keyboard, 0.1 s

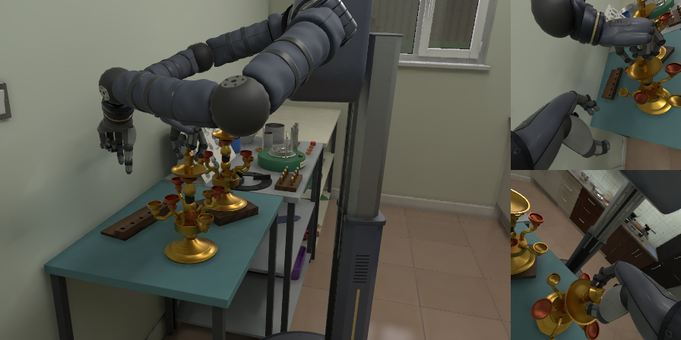R -175 354 1127, 2 100 3, 100 -2 -2, 30, tips 15 24 124, 24 70 126, 6 69 125, -10 42 59, -21 39 54. L -295 324 956, 0 100 0, 39 0 -92, 58, tips 15 -10 125, 23 -83 126, 6 -83 125, -10 -40 66, -22 -39 59. Base. Camera 656, 1 33 94, 100 -3 0

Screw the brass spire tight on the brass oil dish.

R> s1 q10 x2 thumb 0 1 0 index 0 -2 0 middle 1 -1 0 ring 0 0 1 little 0 0 1
